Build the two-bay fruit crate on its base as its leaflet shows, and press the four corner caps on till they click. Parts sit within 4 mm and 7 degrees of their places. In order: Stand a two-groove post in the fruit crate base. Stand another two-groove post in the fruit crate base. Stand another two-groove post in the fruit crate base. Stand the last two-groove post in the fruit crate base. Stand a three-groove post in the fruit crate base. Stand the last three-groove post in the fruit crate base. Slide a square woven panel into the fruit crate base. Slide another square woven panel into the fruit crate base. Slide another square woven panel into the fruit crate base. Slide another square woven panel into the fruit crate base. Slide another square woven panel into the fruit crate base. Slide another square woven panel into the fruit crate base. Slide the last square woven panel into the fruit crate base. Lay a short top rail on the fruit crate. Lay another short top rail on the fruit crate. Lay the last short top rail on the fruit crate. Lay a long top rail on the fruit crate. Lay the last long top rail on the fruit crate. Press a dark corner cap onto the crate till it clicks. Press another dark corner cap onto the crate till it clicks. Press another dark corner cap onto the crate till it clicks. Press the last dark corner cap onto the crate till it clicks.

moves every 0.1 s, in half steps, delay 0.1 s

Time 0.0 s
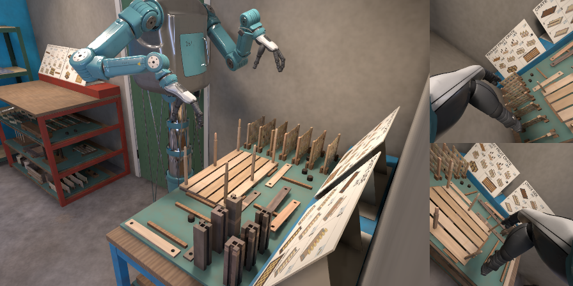C525 R476588486500600500587500451096t515488623i521606624m504606625e384545512 L559554565500600500413500549096t515512623i521394624m504394625e530556629

hold
L502492501e514490503
L500472496498502499500e565454526
L506474506e609418564
L520506529502498501500e587442579
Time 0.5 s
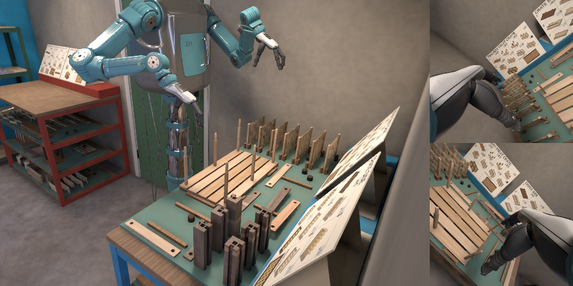C525 R476588485500600500587500451096t515488623i521606624m504606625e384545512 L559550565501600499413501550096t515512623i521394624m504394625e535552631

L529542543e540488577
L531562544e511520572
L500482509497502501500 B500501501
L495488509497502501500
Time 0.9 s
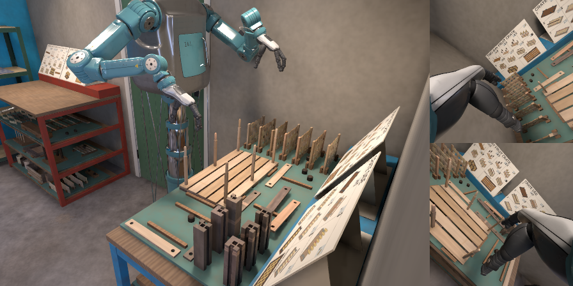C525 R475589483500600501587500451096t515488623i521606624m504606625e384545512 L560553565501600501413500550096t515512623i521394624m504394625e546545641

B500501500
L500492512499500502500
hold
L510502515
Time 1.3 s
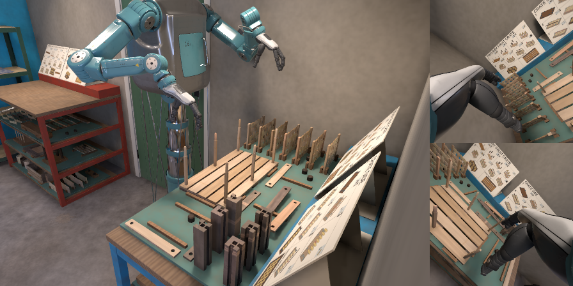C525 R475589484500600501587500451096t515488623i521606624m504606625e384545512 L559553566500600500414500551096t515512623i521394624m504394625e546545640

Le493512508
L516508516
Le488514493
hold
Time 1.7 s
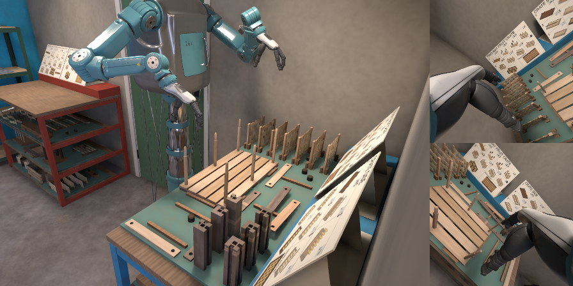C525 R476588485500600500587500451096t515488623i521606624m504606625e384545513 L560553566500600500414500551096t515512623i521394624m504394625e545546639

hold
hold
hold
B499499502
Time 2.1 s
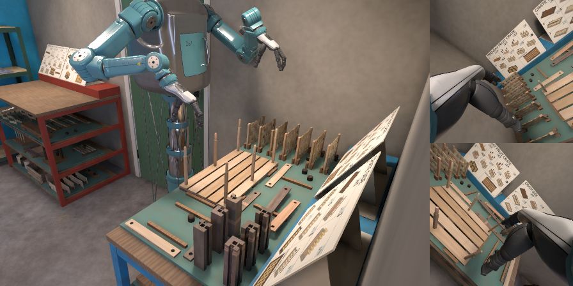C525 R476588486500600500587500451096t515488623i521606624m504606625e384545513 L561553567500600500414500551096t515512623i521394624m504394625e544547639

B497496508
B493489517
B488482528
B484476538
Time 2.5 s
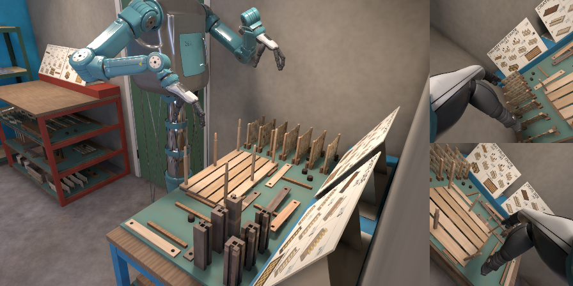C525 R478588485500600500588500453096t515488623i521606624m504606625e384545510 L560553569500600500413500548096t515512623i521394624m504394625e541547640

B481470547
B478465555
B475460562
B473456569
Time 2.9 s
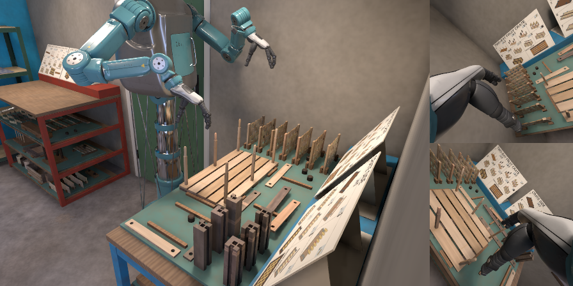C525 R483588482500600500595500467096t515488623i521606624m504606625e386545494 L550553579500600500406500534096t515512623i521394624m504394625e524547645

R498500499 B472453574
B471451577
B470450579
B469449580
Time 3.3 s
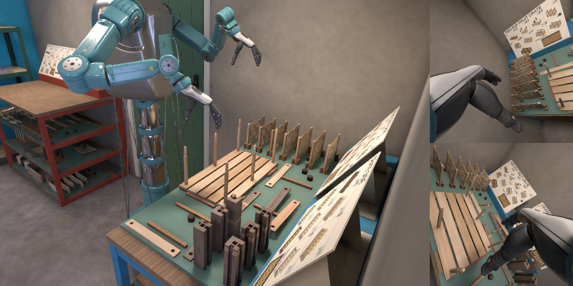C525 R489588480500600500599500487096t515488623i521606624m504606625e394545471 L537553588500600500401500515096t515512623i521394624m504394625e495547648

B469449579
B470450577
B472453573
B474456569
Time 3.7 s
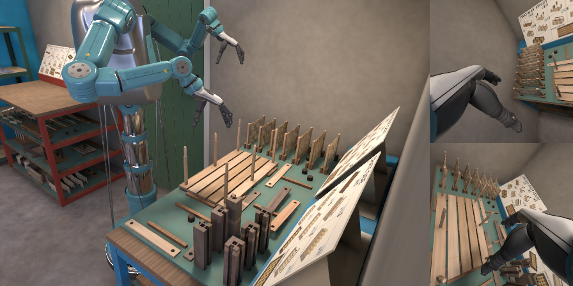C525 R499588479500600500599500513096t515488623i521606624m504606625e408545447 L517553595500600500401500488096t515512623i521394624m504394625e464547643

B476460563
B478465556
B481470548
B484476539
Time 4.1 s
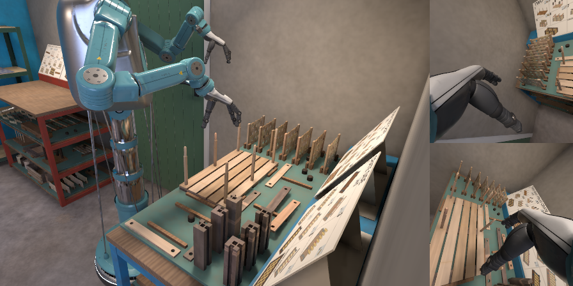C525 R507588480500600500595500531096t515488623i521606624m504606625e424545431 L502553598500600500405500470096t515512623i521394624m504394625e440547635

B488482529
B492489519
B496495509
hold
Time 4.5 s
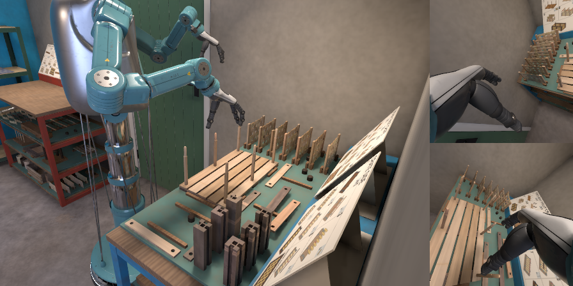C525 R510588481500600500592500539096t515488623i521606624m504606625e432545425 L496553598500600500407500462096t515512623i521394624m504394625e430547629

hold
hold
hold
hold
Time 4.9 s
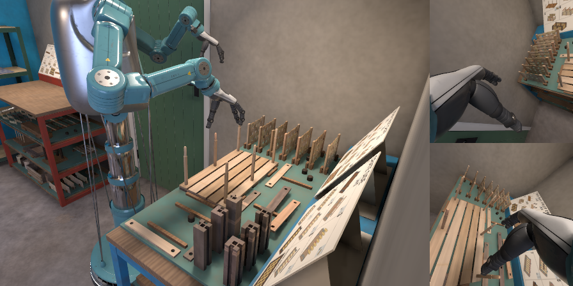C525 R510588482500600500592500539096t515488623i521606624m504606625e432545425 L496553598500600500407500462096t515512623i521394624m504394625e429547629

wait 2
R500502500 L500502500
R500514500e498518504 L500514500e500522488
R500530500e497538505 L500530500e501546482
R500544500e497552505 L500546500e501562478
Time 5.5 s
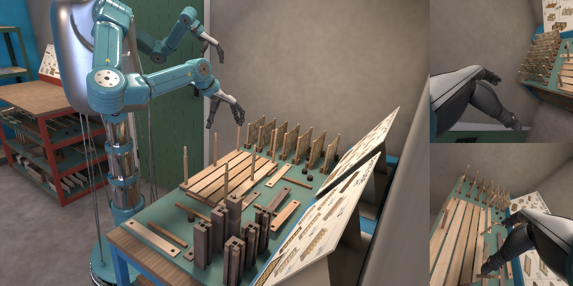C525 R510589481500600500592500539096t515488623i521606624m504606625e432546425 L496554598500600500407500462096t515512623i521394624m504394625e429549628

R500554500e496556507 L502556501e497566480
R500556500e496554507 L500556500e496564482
R500550500e497550505 L500550500e500558484
R500542500e498548504 L500542500e503554486
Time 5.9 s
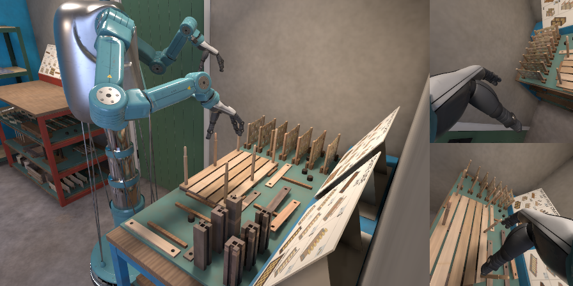C525 R510600481500600500592500539096t515488623i521606624m504606625e431557426 L496565598500600500407500462096t515512623i521394624m504394625e428562624

R500542500e498548504 L500542500e503554486
R500542500e498548504 L500540500e504550493
R500532500e501544503 L500530500e511538504
Re502528501 L500514500e510516510
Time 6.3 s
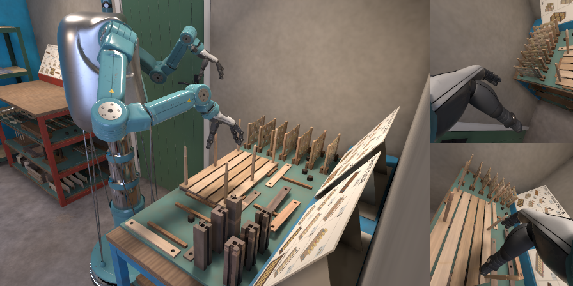C525 R510609481500600500592500539096t515488623i521606624m504606625e431567427 L496574598500600500407500463096t515512623i521394624m504394625e429573621

R500502500
hold
hold
hold
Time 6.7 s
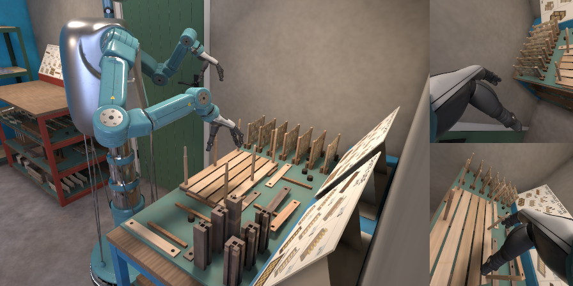C525 R510610481500600500592500539096t515488623i521606624m504606625e431571427 L496575598500600500407500462096t515512623i521394624m504394625e430575623

hold
R500506500 L500504500
R500516500e498522504 L500516500e502514505
R500530500e499538506 L500530500e505526512
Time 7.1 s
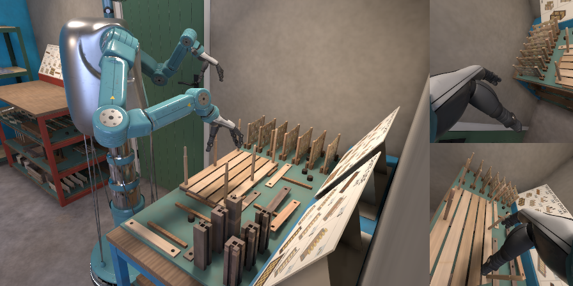C525 R510611481500600500592500539096t515488623i521606624m504606625e431571427 L496576598500600500407500462096t515512623i521394624m504394625e430575623

R500536500e499544506 L500536500e507530517
R500526500e497534505 L500526500e505518516
Re498518504 Le503506511
R500500500
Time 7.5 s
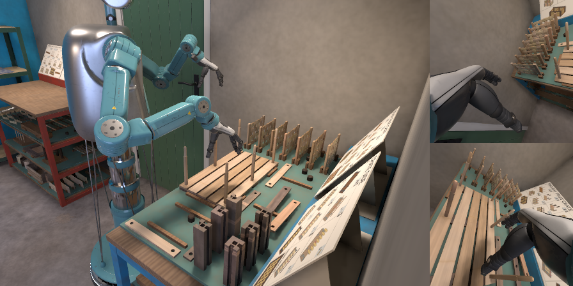C525 R510617481500600500592500539096t515488623i521606624m504606625e430579428 L496582598500600500407500462096t515512623i521394624m504394625e431580625

hold
hold
R500486488500502500500t500501500i500499500m500499500
R498474474500506500500t500506501i500494501m500493500 L500500500
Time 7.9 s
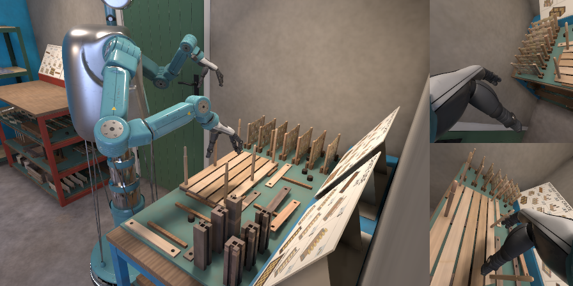C525 R510617481500600500592500539096t515488623i521606624m504606625e430579429 L496582598500600500407500462096t515512623i521394624m504394625e431580626

R496472450500516500500t500511501i500489501m500488500
R495480429500528500500t500515501i500486501m500488500
R495488417500534500500t500513500i500488500m500488500
R497494414499536502500t500512500i500489500m500488500
